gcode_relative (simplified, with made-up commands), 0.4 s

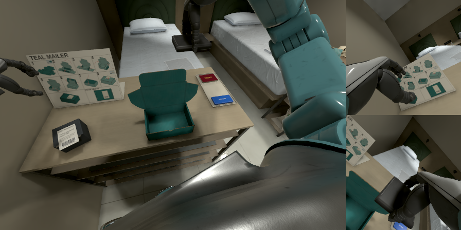R 477 -272 408, 0 -1 -100, 96 -27 1, 85, tips 15 -1 125, 21 98 125, 4 99 125. L 613 230 323, 46 -26 -85, -87 4 -49, 57, tips 15 -11 124, 21 -83 126, 4 -83 125. Base. Head -27 53. Camera 131 -34 562, 53 -27 -80, -45 -89 0

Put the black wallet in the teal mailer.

T1 G91 G1 X-24.4 Y80.6 Z-22.8 A0.1 B0.1 C0.5 S69.8
T2 G91 G1 X0.0 Y0.0 Z0.0 A0.0 B0.0 C0.0 S57.2
